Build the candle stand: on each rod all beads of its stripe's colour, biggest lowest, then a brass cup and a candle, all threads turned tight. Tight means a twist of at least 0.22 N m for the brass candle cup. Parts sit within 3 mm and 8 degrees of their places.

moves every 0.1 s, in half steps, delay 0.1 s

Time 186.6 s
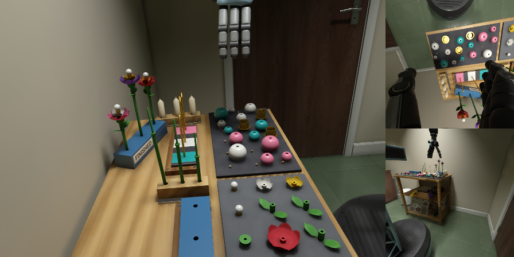C527 R527545466500600500481500402152t500408676i530590678m500590678r470590678e618404470

hold
Rr500503499
Rr500513494
Rr500520490
Rr500528483
Rr500521485
Rr500511491
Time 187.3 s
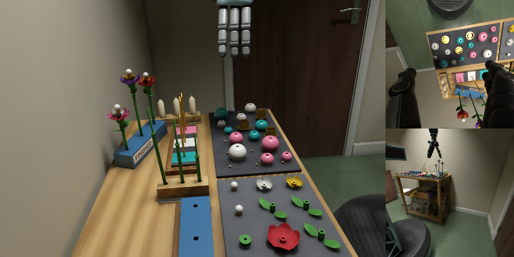C527 R527546466500600500481500402152t500407676i530590678m500590678r470619662e618404470

Rr500505496
hold
Rr500507494
R501502498500502500500t500504500i500497500m500497500
R500504496500506500500t500507500i500493500m500493500
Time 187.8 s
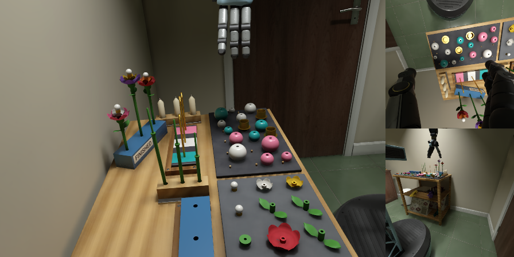C527 R527546466500600500481500402152t500408676i530589678m500589678r470623658e618404470

R498508490499516497500t500510500i500490500m500490500
R495516482498528495500t500510499i500490499m500490499
R495524475497540492500t500509499i500490499m500490499
R495528471497548492500t500508500i500490500m500490500
R496528467495552491500t500507500i500490500m500490500
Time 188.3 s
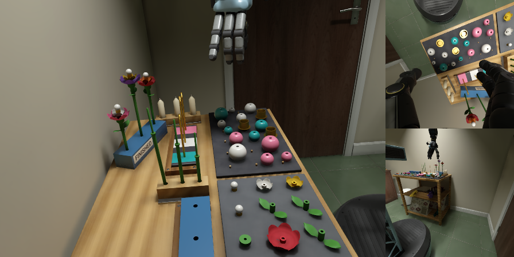C527 R527550461504600498454500411126t500423676i530573678m500573678r470625657e612407468

R496530467495552493500t500507500i500489500m500489500
R496530467495552493500t500507500i500489500m500489500
R496530467492552494500t500507500i500489500m500489500
R494530466492552494500t500508499i500489500m500489500
R495530469491552496500t500509500i500488500m500488500
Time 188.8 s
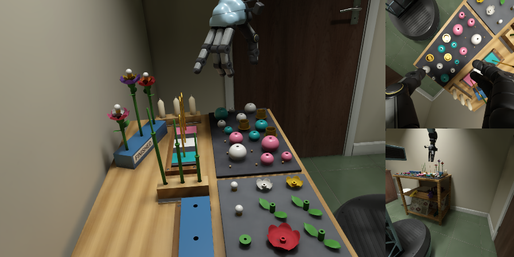C527 R526558452508599489418500443100t500433676i530556678m500556678r470625657e604411466

R496530467490552497500t500509500i500488500m500488500
R498530468491554500500t500510500i500488500m500488500
R498530468491554500500t500510500i500495500m500495500
R496530467490554502500t500510500i500495500m500495500
R498530468489554504500t500510500
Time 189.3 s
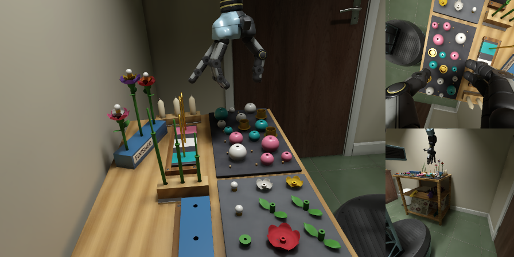C527 R524567443501598478401499489073t500446676i530543678m500543678r470625657e601413464

R501530467488554505500t500510500
R499530466490552506500t500502500i500497500m500497500
R497530465492552507500t500509499i500491499m500491499r500497502
R497530465491554509500t500502500i500499500m500499500r500500499
R500530464493554510500t500503500i500501500m500501500r500501499
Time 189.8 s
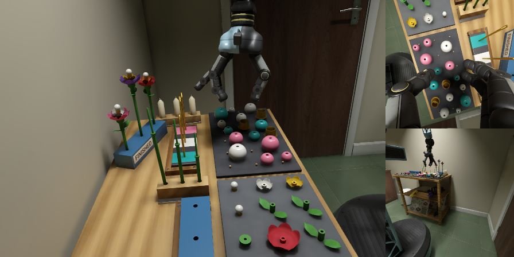C527 R523575434484595473408495538056t500456676i530536678m500536678r470622659e600414463

R501530467493554510500t500501500i500504500m500504500
R501530462493554510500
R500532464496554509500
R498532463497554510500t500501500
R497530461496554512500
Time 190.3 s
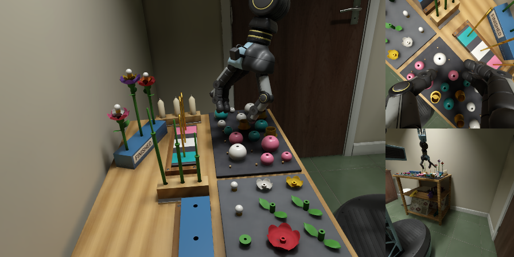C527 R523583425464592482438491578060t500456676i530540678m500540678r470625657e595417461

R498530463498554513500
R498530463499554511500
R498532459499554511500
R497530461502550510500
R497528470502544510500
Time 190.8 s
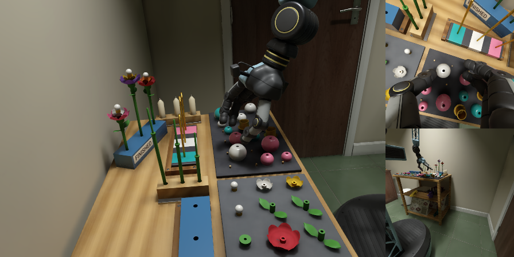C527 R522591416452588502484489598059t500457676i530540678m500540678r470625657e584426455

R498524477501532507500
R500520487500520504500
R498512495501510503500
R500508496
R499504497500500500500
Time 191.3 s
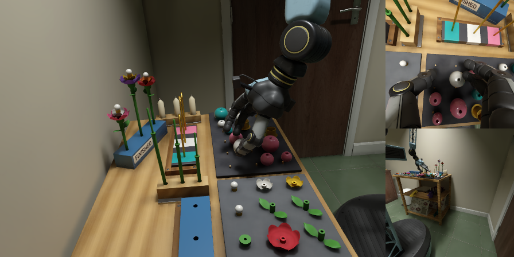C527 R522595412450586511501488599059t500457676i530540678m500540678r470625657e578432450

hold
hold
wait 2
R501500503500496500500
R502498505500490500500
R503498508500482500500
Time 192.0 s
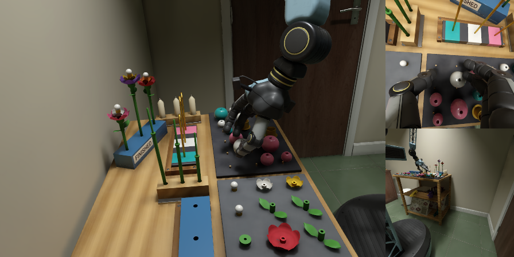C527 R522596412450586510499488599059t500457676i530540678m500540678r470625657e578431451

R503496508500476500500
R504496511500470500500
R505496513498466499500
R506496514498464499500
R505496513500464500500
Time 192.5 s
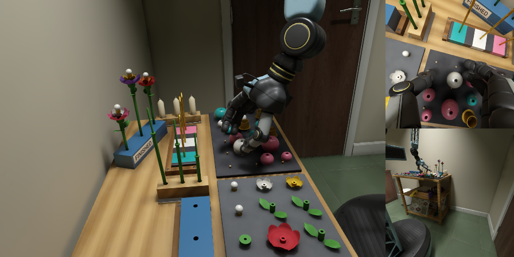C527 R523595415449586497474488596059t500457676i530540678m500540678r470625657e580430461

R505498513500464500500
R505498513498464499500
R504496515498464499500
R503496513498462499500
R501496512497462501500
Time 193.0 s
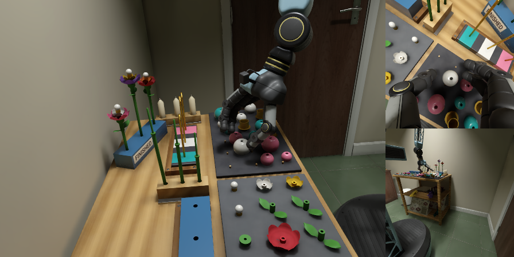C527 R524594418453586481444488582059t500457676i530540678m500540678r470625657e584430475

R502496514497464501500
R504498515500468500500
R504500511500470500500
R502504505498478499500
R499506506498486499500
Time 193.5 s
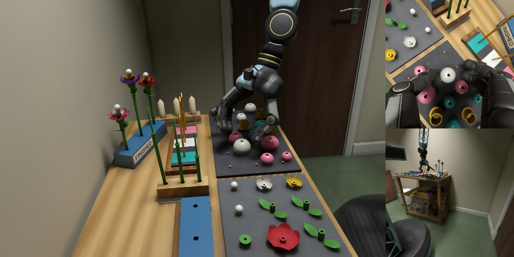C527 R525593420460586468422487562059t500457676i530540678m500540678r470625657e586433488

R501506503500492500500
R500506500
hold
hold
hold
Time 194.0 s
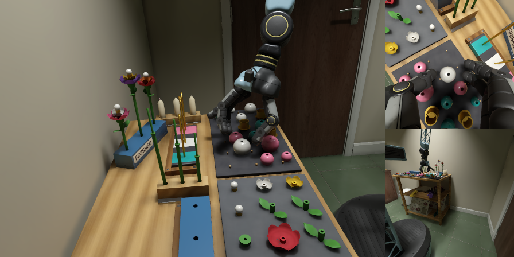C527 R525595421462586465419488558059t500457676i530540678m500540678r470625657e585434490

hold
hold
R500520500t500504500i500497500m500497500
R501540498t500507500i500494500m500494500
R501546498t500510500i500490500m500490500
R500536500t500501500i500500501m500500501
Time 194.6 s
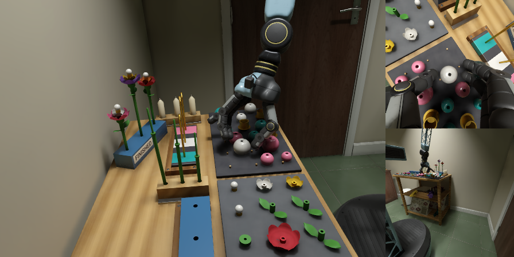C527 R525601421462586465419488558049t500462676i530535678m500535678r470625657e581440491

R500520500t500505499i500497500m500497500r500498502
Rt500502500i500499500m500499500r500499500
Rt500505500i500495500m500495500
Rt500499500i500495500m500499500r500501499
R500500500t500504499i500498499m500497499r500503497
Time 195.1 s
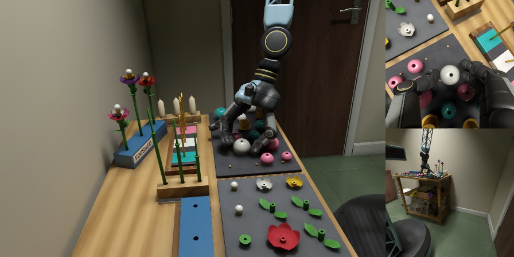C527 R525604421462586465419488558045t500465676i530530678m500534678r470621661e579443492

Rt500509498i500496499m500493498r500500499
R500494500t500514496i500493497m500489497r500495504
R499486502i500493498r500493505
R494472504500506500500t500513497i500493499m500486497r500494504
R488458505500512500500i500496500m500485497r500497502
R479442510500518500500m500484497r500499500
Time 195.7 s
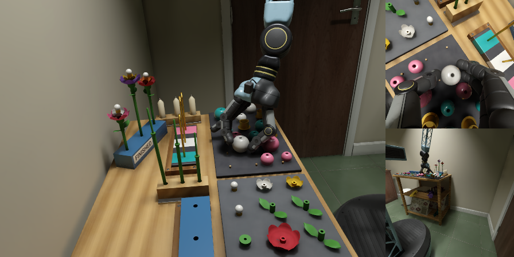C527 R524600421461586467421488560041t500470675i530522676m500535678r470607671e582437489

R471430514500526500500i500498500m500482496
R464422518500532500500
R459418520500536500500t500509498i500501500m500485497
R459418520500536500500t500508498m500486497
R459422520500534500500t500506499i500503501m500487498
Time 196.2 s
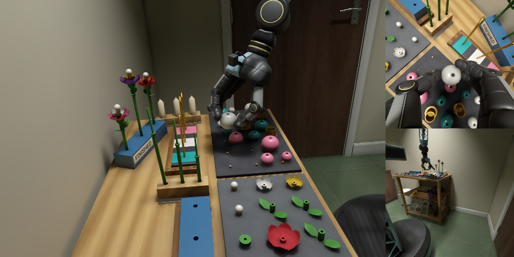C527 R515581426454586477440488579041t500470675i530520676m500535679r470602674e595419474

R468436515502528501500
R474450512502522501500m500485497
R477460511502520501500t500506498i500502500m500488497
R479462512501518498500t500505498i500502500m500490497
R479468510503516499500t500504499
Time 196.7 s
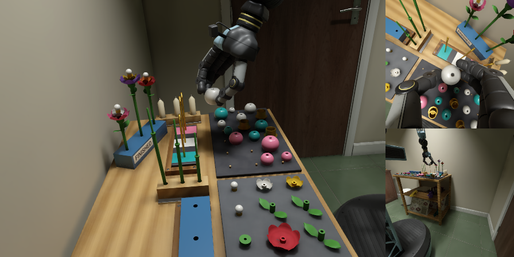C527 R507567430450586488459489591042t500469676i530523676m500535679r470602674e604410454

R477474511502516501500t500506499m500488497
R477478511502516501500t500510498i500498500m500486497
R476478513500516500500t500512497i500496499m500485496
R474480512500516500500r500506496
R465488521502520501500m500486497
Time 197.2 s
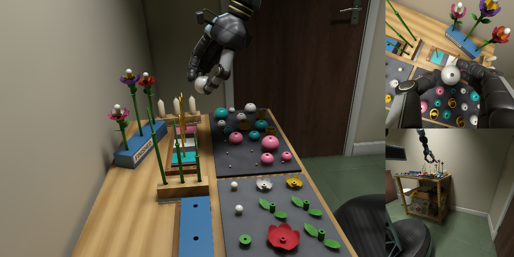C527 R501560433449586495473489596041t500469676i530522676m500534679r470602674e606408438

R463494520502518501500t500509497i500501500m500487497
R474498512502512501500t500508498
R487500509502508501500t500507498i500502501m500488497
R493500505t500506499i500502501
hold
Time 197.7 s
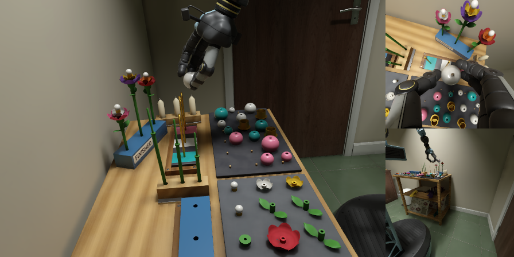C527 R494558436449586502484488598042t500469676i530522676m500535679r470603673e604411428

hold
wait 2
Ri500501500
Rt500506498
hold
hold
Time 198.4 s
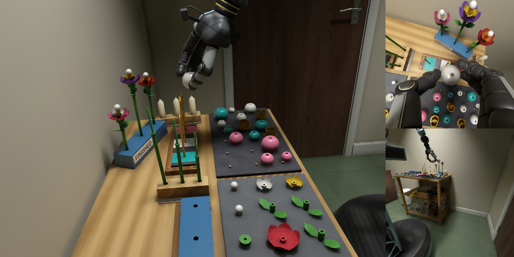C527 R494558436449586502484488598042t500468676i530524677m500534679r470603673e604411428

R494500499t500508498i500499500m500487497
R486502497t500509498i500498500m500486497
R474506494t500510498
R464510491
R465512494t500508498m500487497
R473512496t500507498i500501500m500488497
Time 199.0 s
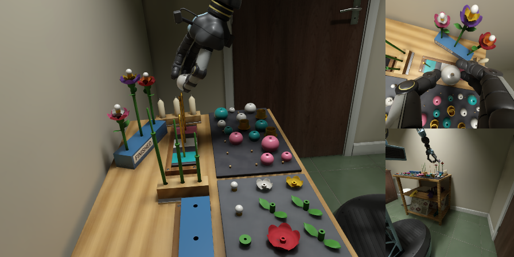C527 R488560435449586502484488598042t500469676i530522677m500534679r470603673e599415424

R487514498t500506498i500502500m500489497
R494514499t500505499m500490498
R499522502t500505499i500502500
R500532500t500507498i500501500m500487497
R500550500t500508498i500499500
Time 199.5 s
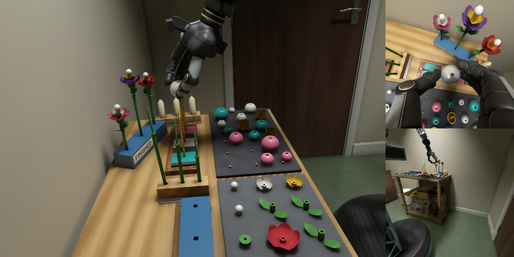C527 R485565434449586502484488598042t500468676i530524677m500534679r470603673e595418426

R501568498m500486497
R502582501t500509498i500498500
R502590501t500508498
R502592501m500488497
R502590501t500507498i500501500e442556549
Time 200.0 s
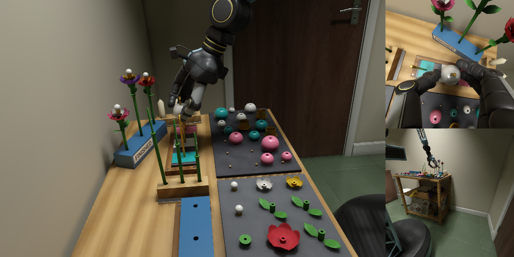C527 R485585434449586503484487598042t500468676i530522677m500534679r470603673e580429439

R503576499m500489497e453552537
R503558499t500506499m500489498e464542531
R502536501
R502518501t500507498m500487497
hold
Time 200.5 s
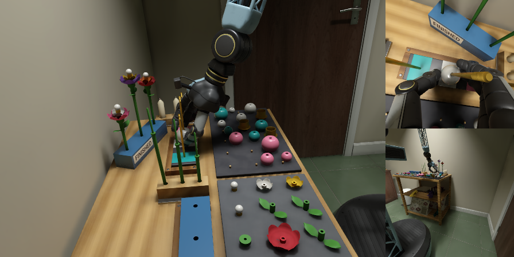C527 R485601434449586502484488598042t500468676i530523677m500534679r470603673e572439445

Rm500489497
hold
hold
R502502501t500503499m500494499r500503499
R503500499t500499500m500499500r500501500
R508494502i500501500m500501500
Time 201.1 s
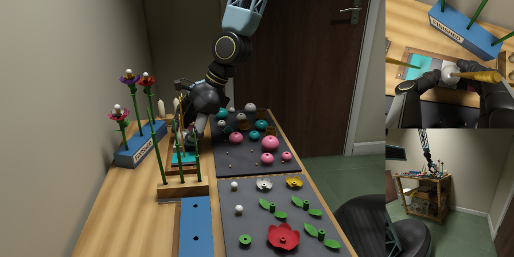C527 R485601434448586502484488598043t500467676i530523677m500535679r470604673e572439446

R516486504
R533476505500498500500t500499500i500502500m500501500
R552470503501494498500t500498500i500503500r500502499
R572474500499486497500t500495500i500510501m500504500r500509494
R581478493499478497500t500492500i500513501m500507499r500515490
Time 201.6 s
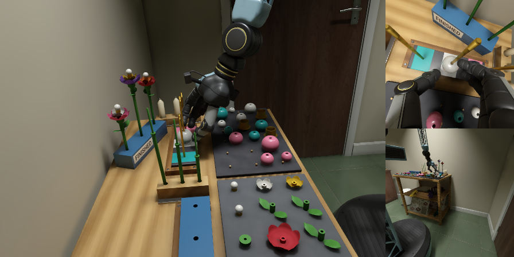C527 R496595435449586500479488597047t500465676i530528677m500536679r470605672e578431451

R584484488500470496500t500492500i500513501m500507499r500511493
R582486478502464496500m500504500r500512490
R581488476502462496500m500501500r500510492
R580488477500462496500m500498500
R579488476501462494500
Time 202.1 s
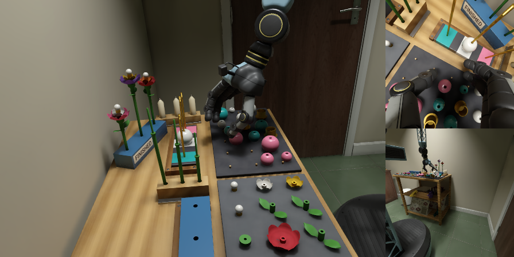C527 R518591430453587487451487586060t500458676i530540678m500542678r470623659e587424465

R579488476501462494500r500502498
R579488475502462496500
R578488478502462496500
R571496479502466496500
R558508482502472496500
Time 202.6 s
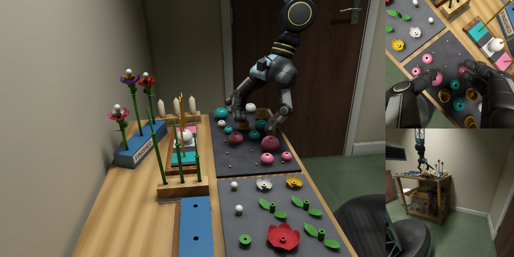C527 R538589424462589475425487565059t500458676i530540678m500541678r470625657e594420473

R540520486499482497500
R524528492499488497500
R513526497
R503520499
R500510500
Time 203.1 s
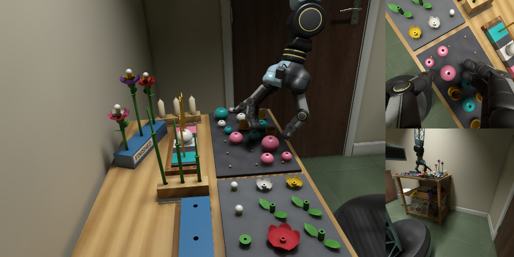C527 R545594422466590472419488557059t500458676i530540678m500541678r470625657e590424477

hold
R500500500
hold
hold
R500520500t500502500i500498500m500498500
R498538499t500505500i500495500m500495500
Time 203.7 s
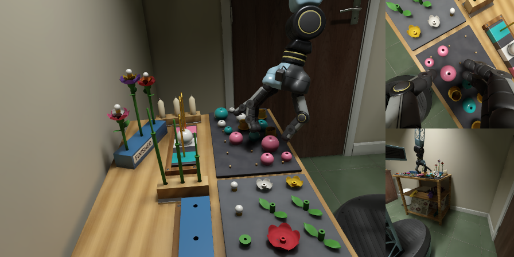C527 R545596422466590472419488557059t500458676i530540678m500540678r470625657e588426477

R498544499t500509500i500492500m500491500
R499536502t500510500i500490500m500489500
R502520501t500504499i500497499m500497499r500499501
R500508500t500501500i500499500m500499500r500500501
Ri500498500
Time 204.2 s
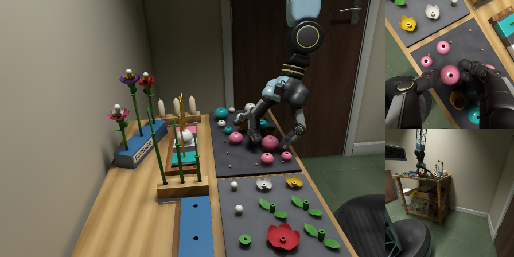C527 R544604422466590471419488557044t500465676i530532678m500533678r470625657e582433478

Rt500504499i500498500m500497499r500499501
Rt500509498i500494499m500493499r500496503
Rt500514496i500491497m500489497r500493506
R500494500i500492498r500491507
R496486503t500512497i500494499m500486497r500493505
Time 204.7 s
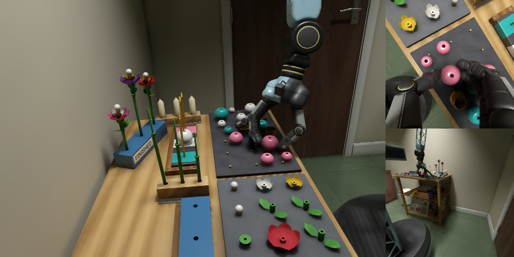C527 R544604422466590472419488557041t500469675i530523676m500534678r470615665e582432478

R487474509500498500500m500485497r500495504
R475462519500496500500i500498500m500484497r500498501
R457452532500494500500i500498500m500483496
R442446545500492500500
R429442554500490500500i500500501m500484496r500495503
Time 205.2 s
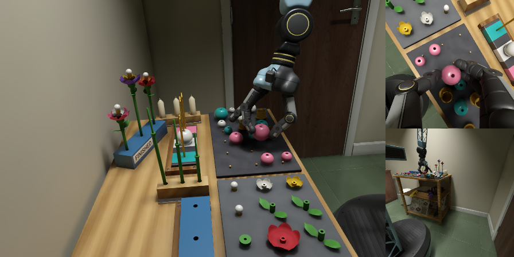C527 R536593428468590471417487554040t500470675i530519676m500535679r470608670e591426483

R424440558500490500500t500508498i500501500m500486497r500494504
R424440558499490502500i500502500m500487497r500494503
R424442558499490502500t500507499i500502500
R424444558498490499500t500506499
R422442558498490499500t500507499m500486497r500496502
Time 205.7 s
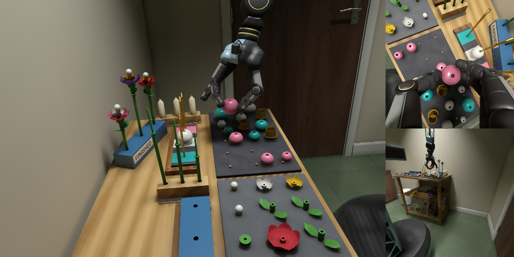C527 R516578443471590468412488545041t500469675i530521676m500535679r470601673e600425496

R422442558500490500500r500495502
R424444558499490502500r500495502
R426452555499490502500t500507498i500501500m500489497r500496502
R430462555500492500500i500502501
R438474545500494500500t500506499m500490498e486530529
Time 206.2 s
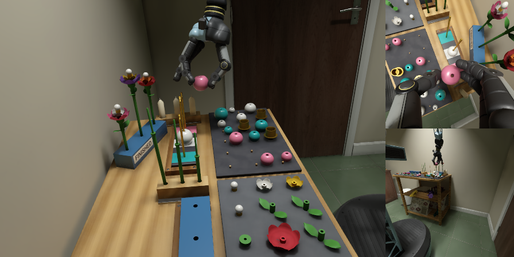C527 R496565458474590465408488537041t500469676i530522676m500534679r470595676e601429505

R448488537499494502500m500488498e484532528
R465498530499496502500m500488497e487524518
R479500516i500501500m500490498e490514506
R489500504t500505499m500491498e495508502
Ri500502500
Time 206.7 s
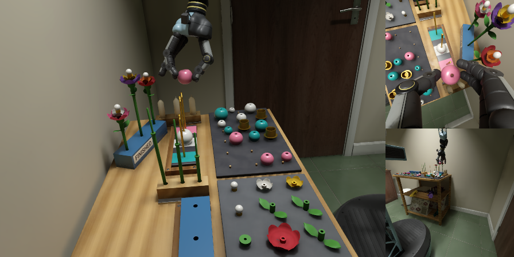C527 R487563464475590464407488534041t500468676i530524677m500534679r470595677e598435509

Rr500501499
R502498501t500505499
Rm500490497
Rt500506498i500499500m500489497
Rr500499500
Rt500507498
